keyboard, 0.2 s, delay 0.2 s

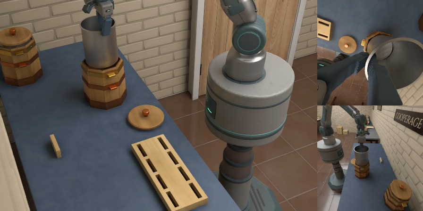R -221 883 1541, -1 100 1, -48 -1 88, 5. Base. Camera 1247, 0 63 77, 100 1 0

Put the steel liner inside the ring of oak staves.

> f6 x5
